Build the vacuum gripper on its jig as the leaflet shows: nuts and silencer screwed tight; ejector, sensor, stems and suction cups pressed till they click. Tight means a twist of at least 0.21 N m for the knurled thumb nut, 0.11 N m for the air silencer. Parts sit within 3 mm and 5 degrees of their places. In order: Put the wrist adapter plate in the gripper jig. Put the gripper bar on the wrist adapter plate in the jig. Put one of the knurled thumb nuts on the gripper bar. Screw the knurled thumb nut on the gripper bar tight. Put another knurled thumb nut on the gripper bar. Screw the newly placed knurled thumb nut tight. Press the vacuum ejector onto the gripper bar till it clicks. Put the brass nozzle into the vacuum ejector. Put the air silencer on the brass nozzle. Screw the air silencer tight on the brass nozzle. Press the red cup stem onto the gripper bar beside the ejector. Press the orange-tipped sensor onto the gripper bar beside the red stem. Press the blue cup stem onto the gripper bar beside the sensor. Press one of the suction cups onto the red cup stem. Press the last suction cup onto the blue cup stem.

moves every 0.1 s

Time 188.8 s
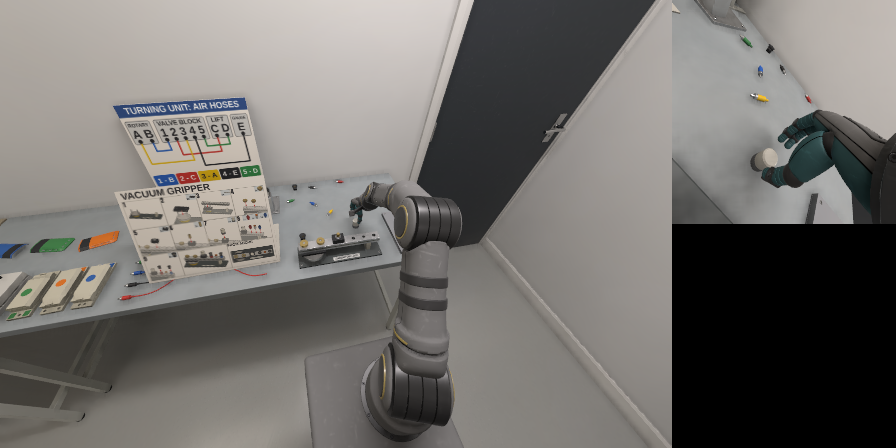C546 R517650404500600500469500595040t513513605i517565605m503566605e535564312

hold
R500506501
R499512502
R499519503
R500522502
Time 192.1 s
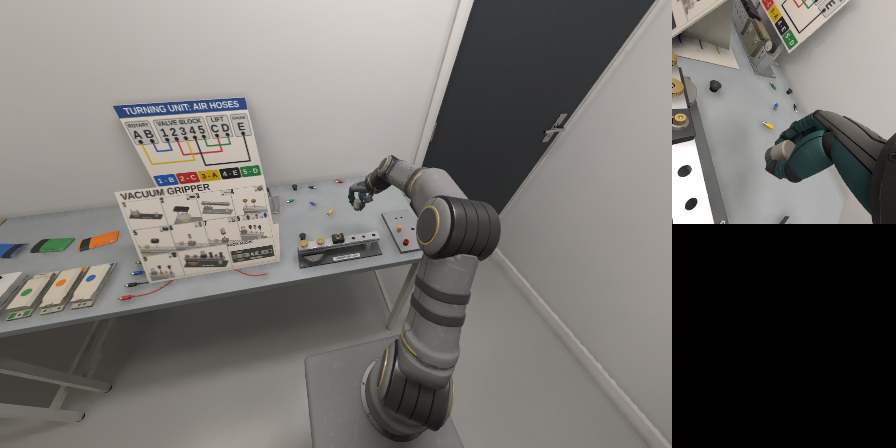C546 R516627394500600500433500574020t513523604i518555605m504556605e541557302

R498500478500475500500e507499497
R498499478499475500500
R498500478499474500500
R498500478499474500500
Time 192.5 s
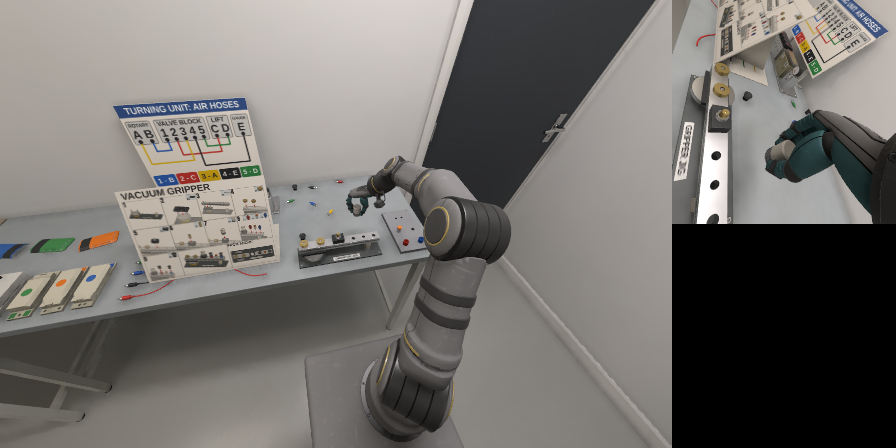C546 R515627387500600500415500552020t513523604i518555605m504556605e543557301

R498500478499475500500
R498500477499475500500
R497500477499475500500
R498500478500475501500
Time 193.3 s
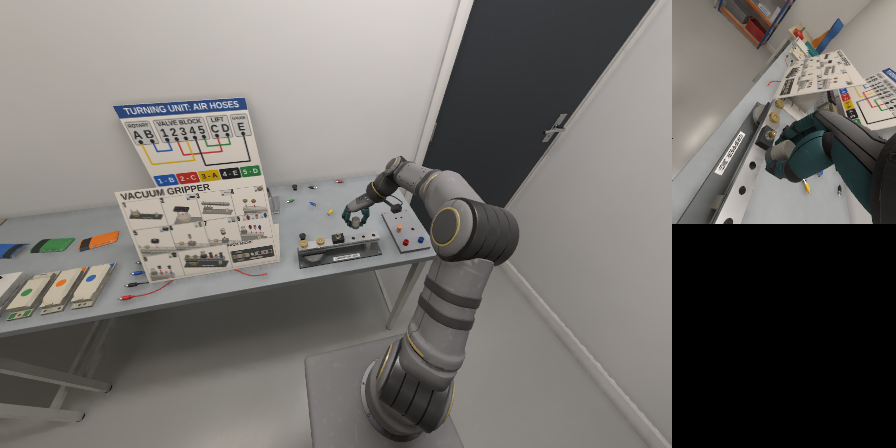C546 R513627372500600501400500498020t513523604i518555605m504556605e546557301

R487499485499474500500
R483500491500475500500
R481500498500475500500
R479500503500475500500
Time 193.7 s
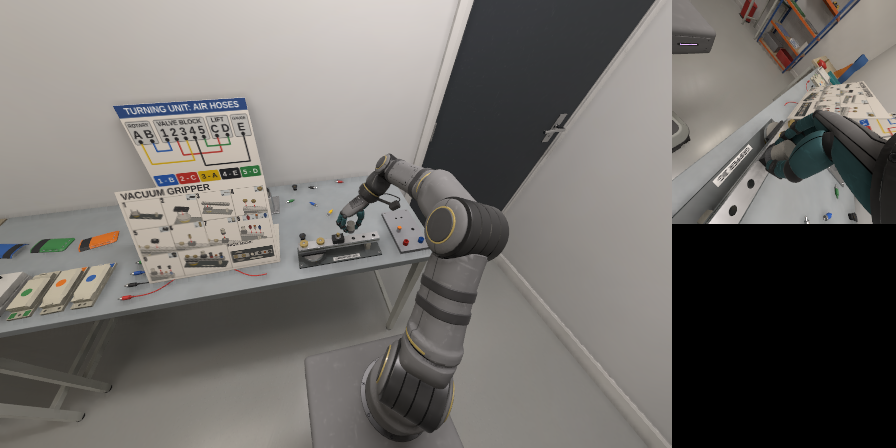C546 R508627368500600500405500469020t513523604i518555605m504556605e545560305

R479501507499475500500
R479503508499475500500
R482508508500478500500
R487515506500483500500
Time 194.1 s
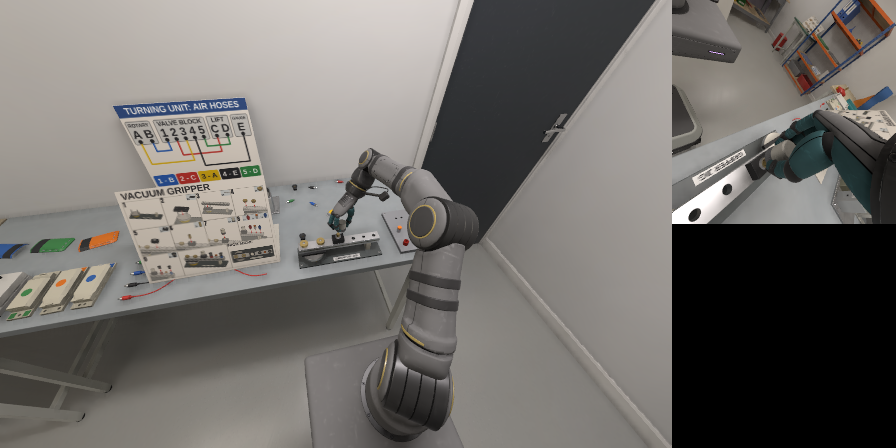C546 R502628370500600499417499444020t513523604i518555605m504556605e541567314

R492516503500490500500
hold
hold
R500501500
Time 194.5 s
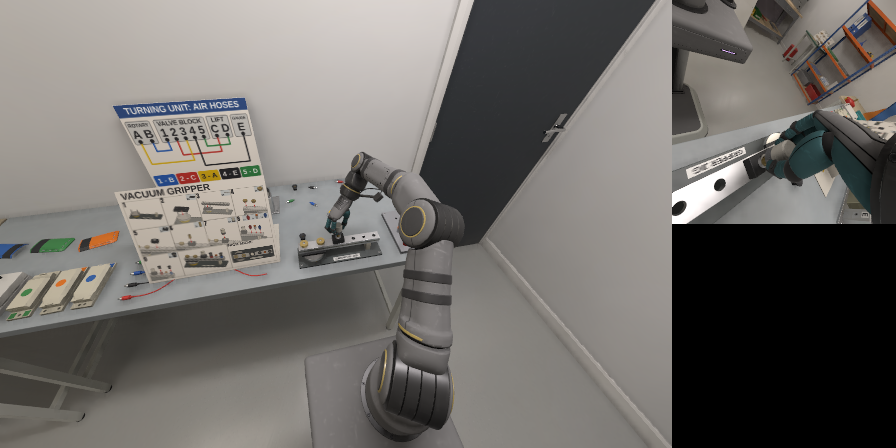C546 R499632371500600499422499437020t513523604i518555605m504556605e540571317

hold
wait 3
R501501500
R501503500500500499500
R501504500
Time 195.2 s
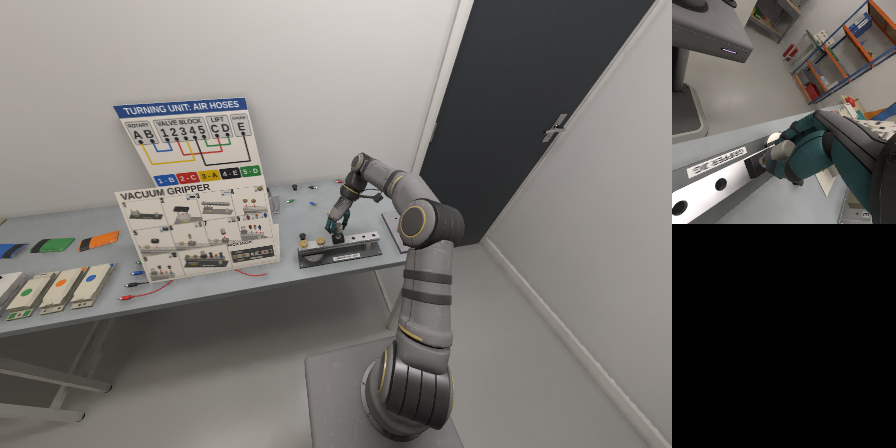C546 R500633371500600500422500437020t513523604i518555605m504556605e540571317

R500503500
R500503500
R500503500
R501503500
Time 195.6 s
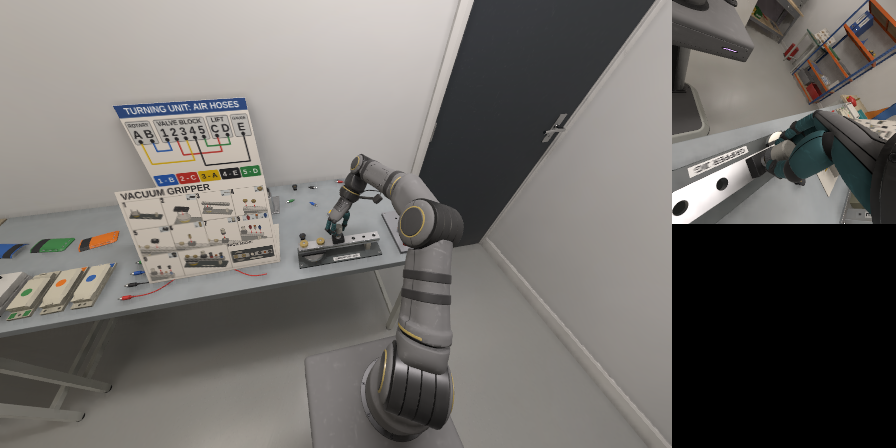C546 R500634371501600499422500437020t513523604i518555605m504556605e540571317

R501503500
R501503500
R500504500
R500504500
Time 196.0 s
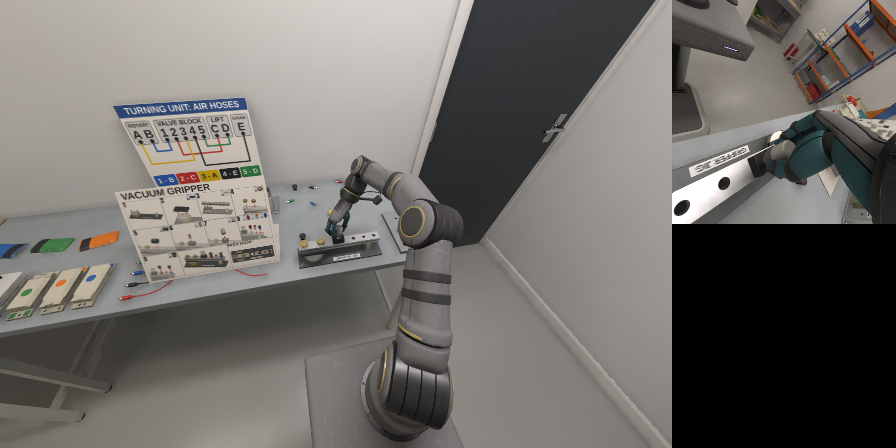C546 R500635371501600499422500437020t513523604i518555605m504556605e540571317

R500504500
hold
hold
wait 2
R500501500
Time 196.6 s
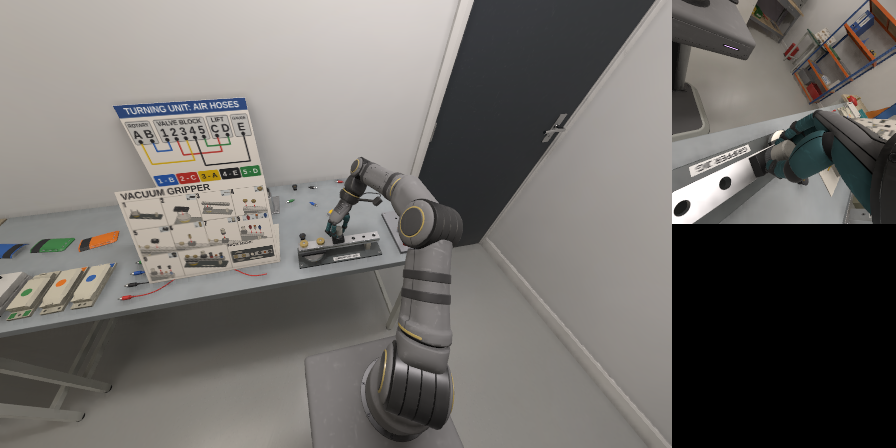C546 R500636371501600499422500437020t513523604i518555605m504556605e540572318

R500503500
hold
hold
hold
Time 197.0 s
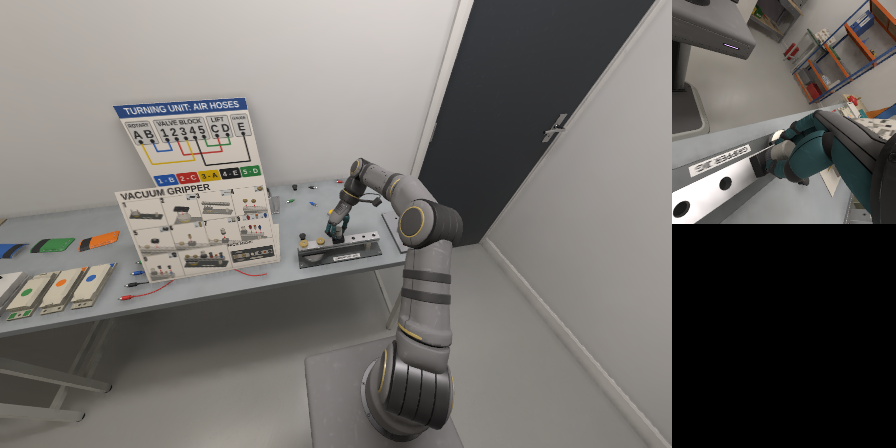C546 R499637371501600499422500437020t513523604i518555605m504556605e540572318

R501500500500508500500
R501500500500517500500
R500500500500532500500
R499500500500544500500
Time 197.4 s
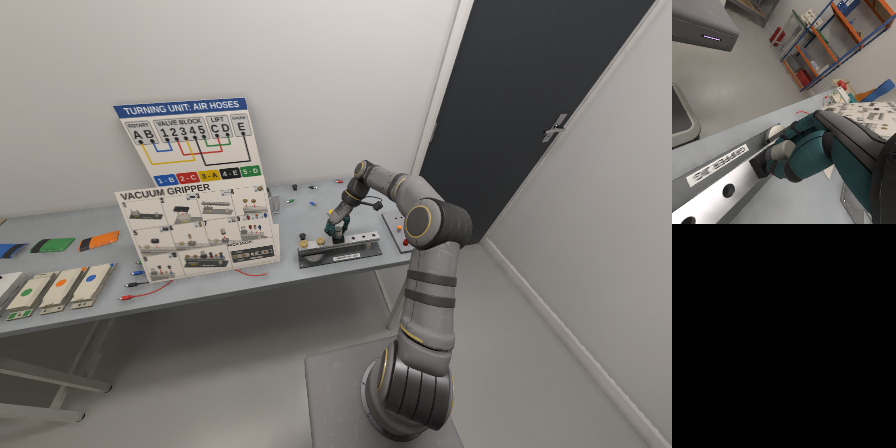C546 R499637371501600499411500455020t513523604i518555605m504556605e541569315

R499500499500552500500t503512497i499491497
R499500499500555500500
R499500500500556500500
R499500500500557500500
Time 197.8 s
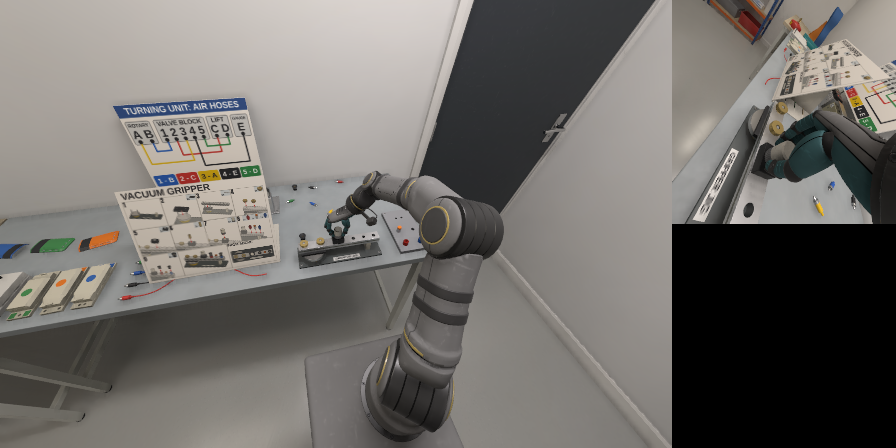C546 R499637371500600499401501515020t514522605i518554605m504555605e542558304

R499500500501557500500
R499500500501557500500
R499500500501556500500
R499501500500555500500
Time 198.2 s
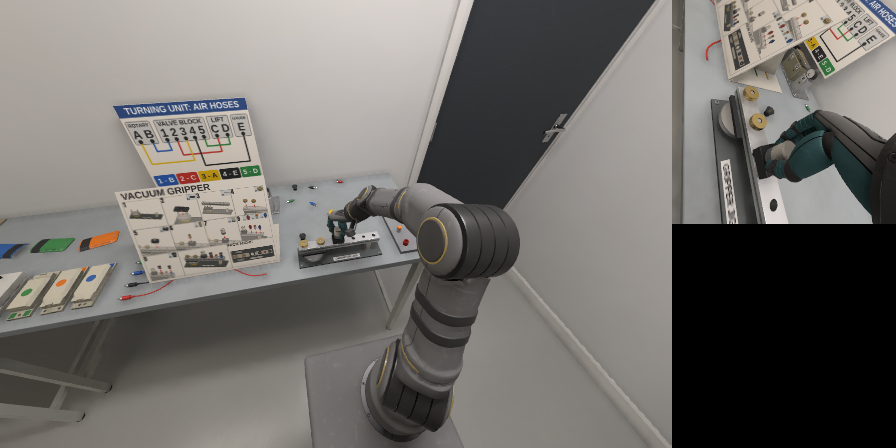C546 R499637371500600499430501571020t513523605i517554605m504556605e536550291

R499500500500550500500
R499500500501543500500
R498500500501538500500
R498500500501536500500
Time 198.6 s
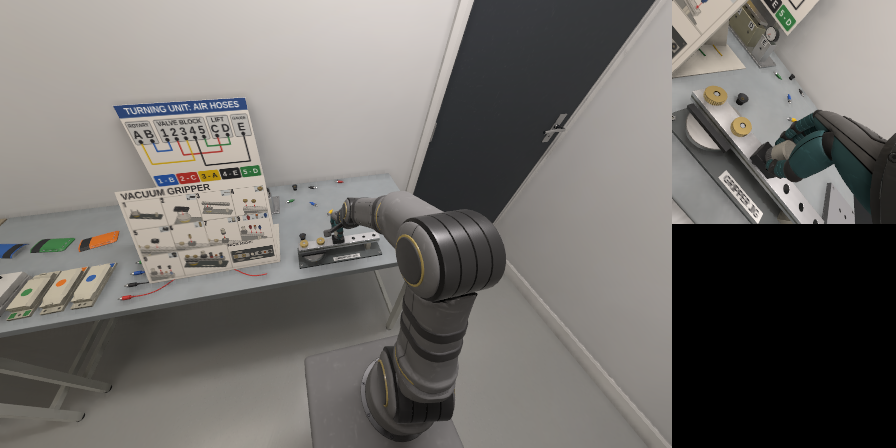C546 R499637371500600499472501596020t513523604i518555605m503556605e527547284

R498500500500536500500
R498500501500536500500
R499500502500541499500
R499499502501547498500
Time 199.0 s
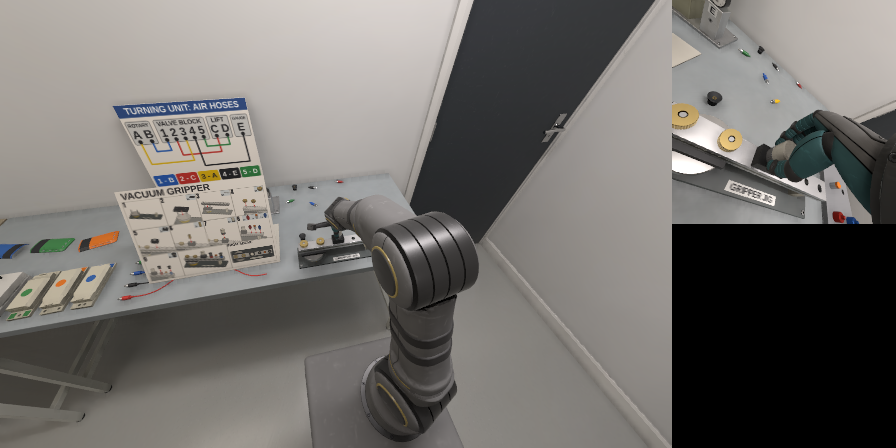C546 R498637371498600498514502599020t512524604i517555605m503557605e520547283

R499499502501553498500
R499499503501556498500
R499499502501557498500
R500499502500557498500
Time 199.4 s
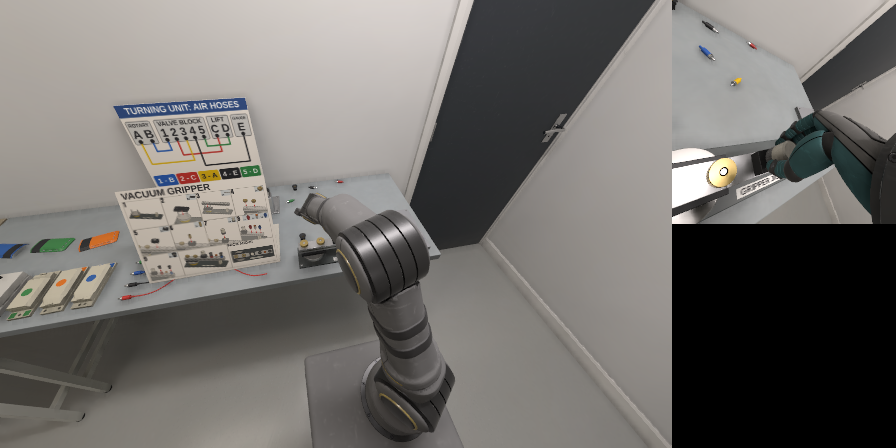C546 R499637372498600500569501572020t513523604i517555605m503557605e510551287

R500499502500557498500
R500499502500557499500
R500499502500557499500
R500500502500556499500
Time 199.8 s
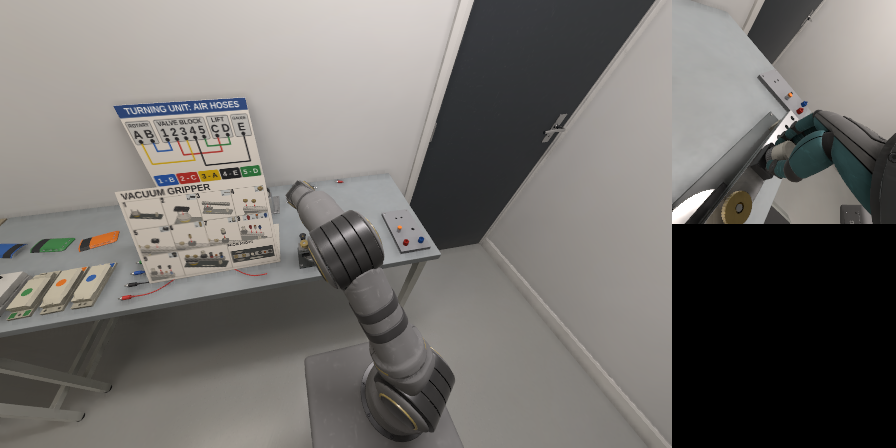C546 R499637372499600501599501517020t513523604i517555605m503557605e501559295

R500500501499544499500
hold
R499499501499511499500i500492498m500494498
hold
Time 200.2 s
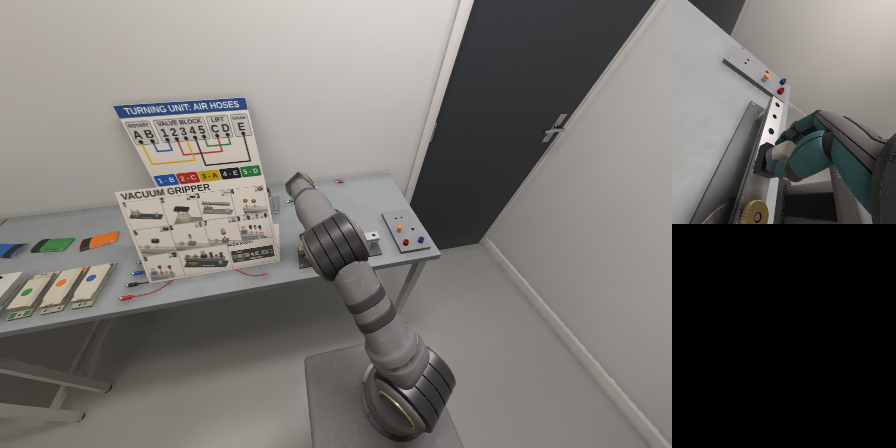C546 R499637372500600500599500486020t513523604i518555605m503557605e497567302

R499499501500501500500
R499499501500500500500
hold
R499500500t502508498i500494498m500496498
R501500498499497499500t500502500i500499500m500499500
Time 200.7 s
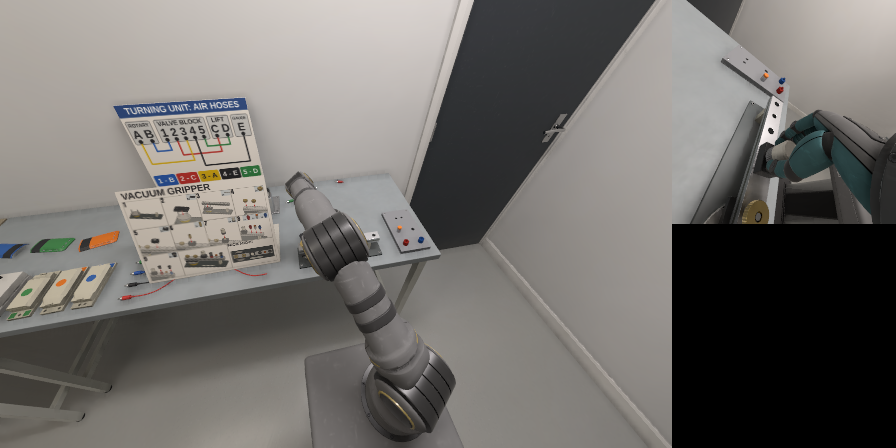C546 R499637372500600501599501485020t513523604i518556605m503557605e497567303

R501500497499494500500t500499500i500501500m500501500
R501500497499489500500t500499500i500501500m500502500
R501500498499480500500t500498500i500502500m500502500
R501500499500463500500t500498500i500503500m500503500
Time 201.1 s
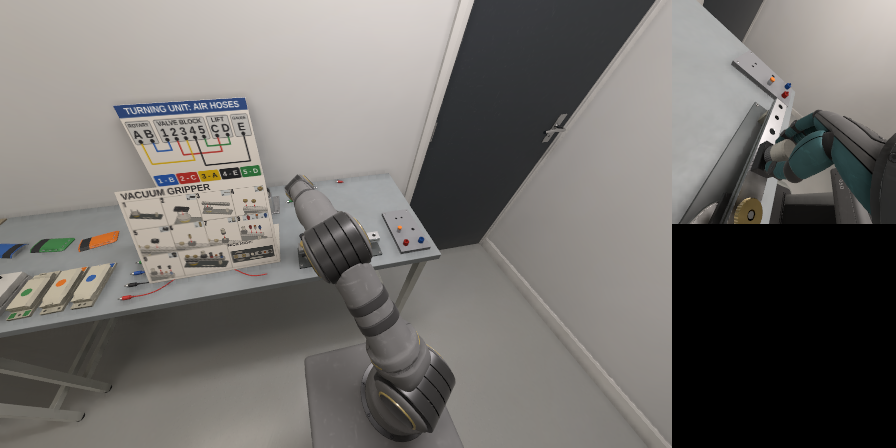C546 R499637371500600500600500500025t513520605i518558605m503559605e498564300

R501499500500448500500t499493500i500507500m500506500
R500499500500438500500t499493500
R499499500500434500500t500495500i499504500
R499500500500433500500t500498500m501501500
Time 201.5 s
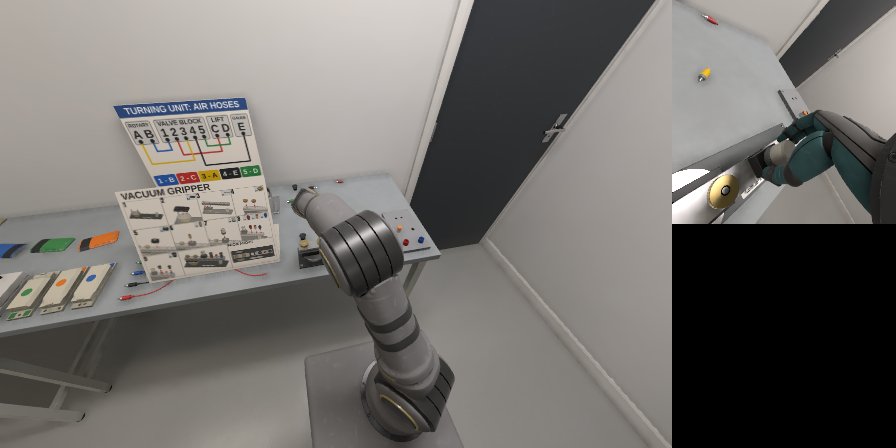C546 R499637372500600499578501562037t512514605i518564605m503564605e505555290

R499500499500433500500
R499500499500435500500
R499500499500438501500t500501500
R500499500500446501500
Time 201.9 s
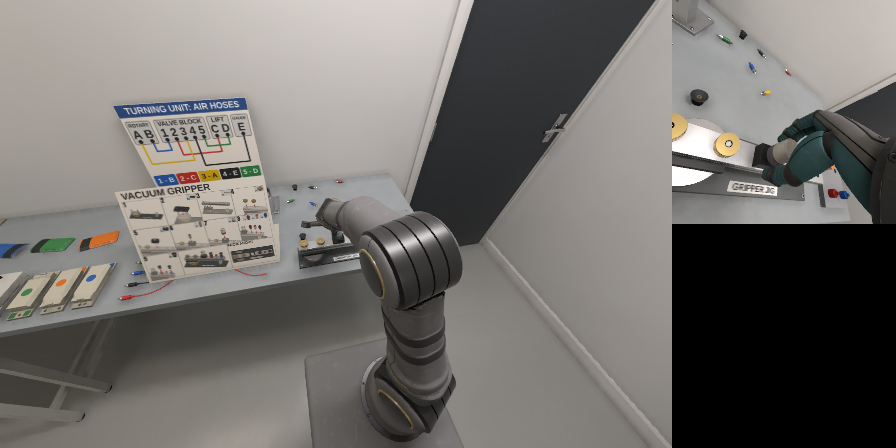C546 R499638371500600498517502599037t512514605i517564605m504564605e517548283

R501499501501455501500
R502498502501461501500
R502499502501464501500
R502499502500463501500
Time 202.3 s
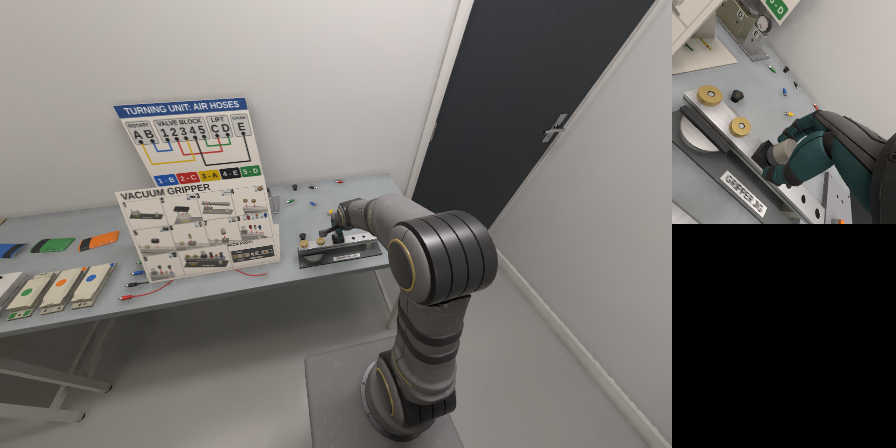C546 R499638371501600499472501596037t513515605i517564605m504564605e525547284

R500499502500462501500
R499498502500460501500
R499497502500453502500
R499498501500445502500
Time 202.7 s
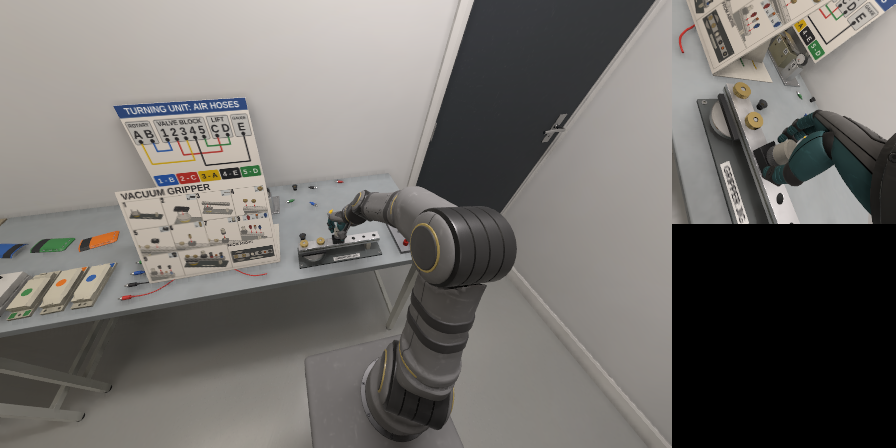C546 R499638371502600499431502573037t513515605i517564605m504564605e533549289

R500498501500437502500
R500499501500434502500
R501499500499433502500
R502500500499433501500
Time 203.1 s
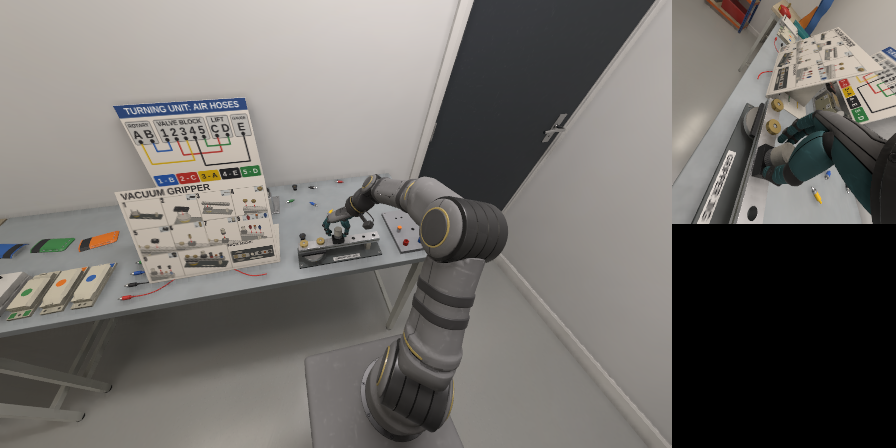C546 R498637371500600500400500508037t513515605i517564605m504564605e541556301

R503500500499433501500
R503501500499434500500t500502500i500498500m500498500
R503501500499448500500t500506500i500495500m500495500
R501501500499467499500i500495500m500495500
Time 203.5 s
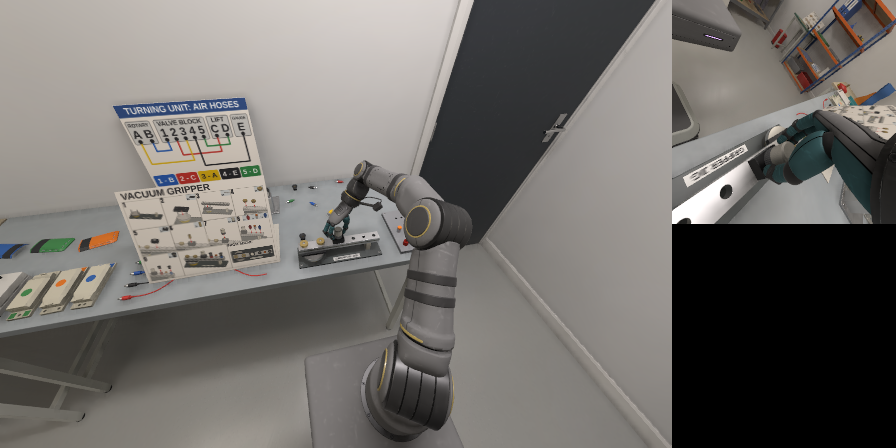C546 R499637371499600500418500443030t513518605i517561605m504561605e541569315

Rt500506500i500495500m500495500
Rt500500499i500495500m500495500
R500500500500499500500i500495500m500495500
Ri500494500m500494500
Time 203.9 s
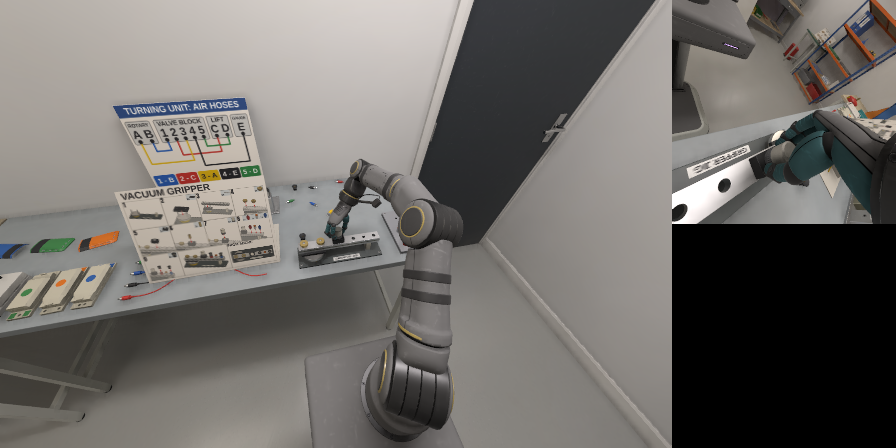C546 R499637371500600500422500437024t513518604i517555606m504555606e540572317

Ri500494500m500494500
Ri500499499m500499499
Rt500505500i500497499m500499499
Rt501510499i500495498m500498499
Rt501511498i500493498m500496499
Rm500496498
R500499500500506500500t500507498
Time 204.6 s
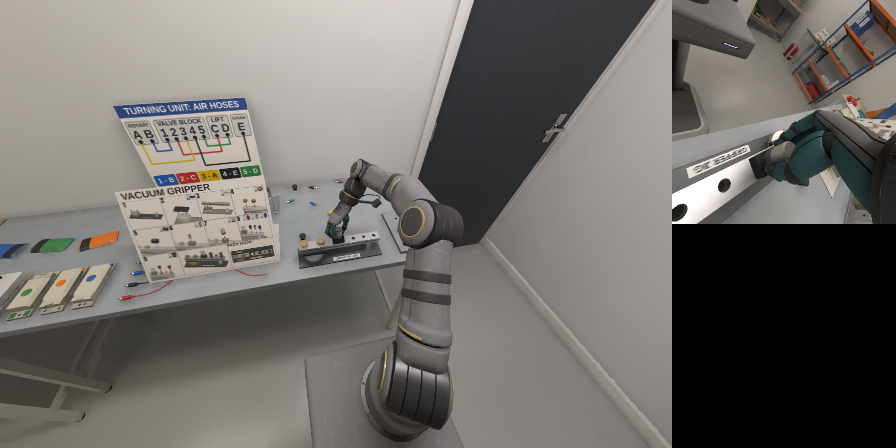C546 R499637371500600500422500437021t513520604i518554605m504554606e540572317

R500499500500522500500t500507499
R500499500500538500500m500496499
R500499500500549500500
R500499500500553500500t501509498
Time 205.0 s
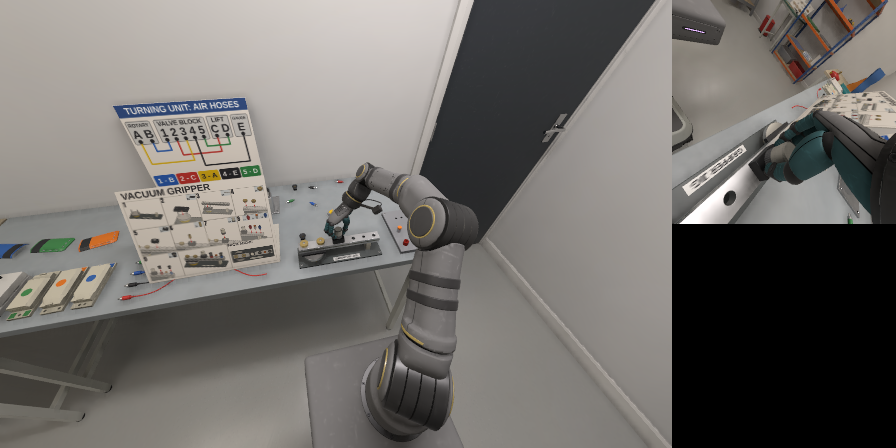C546 R499637371500600500406500465021t512519605i518553605m504553605e542565312

R500500501500554500500
R501500501500554500500t501510498
R501500501500554500500t501511497i499493498m500495498
R501499501500554500500
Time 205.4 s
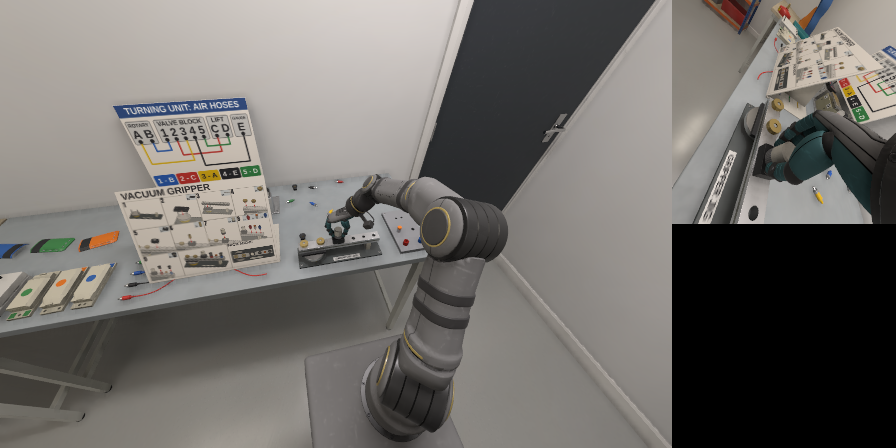C546 R499638371500600499403500525020t512520604i518553605m503553606e541555300

R501499501501554500500t502511498
R501499500501553500500i500492498
R502500500501551500500
R502500500500549500500
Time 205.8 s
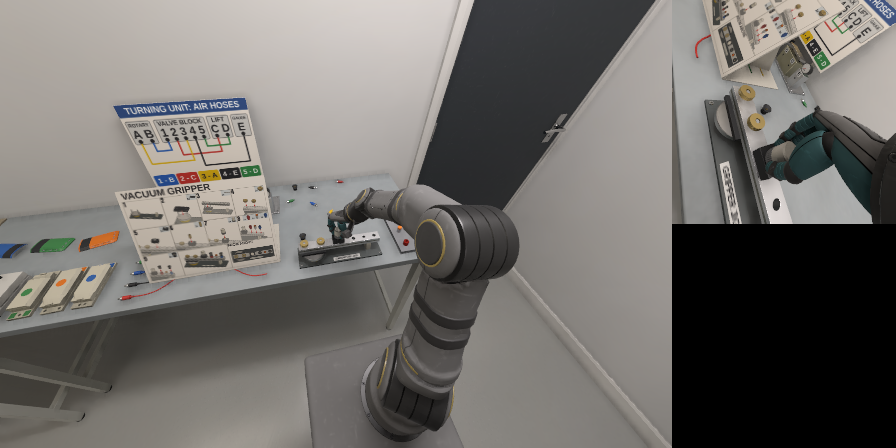C546 R499638371500600499434501575020t513521604i518554606m503554606e534549289

R501500500500545500500
R501500500500540500500
R500500500501537500500
R501500499500538500500
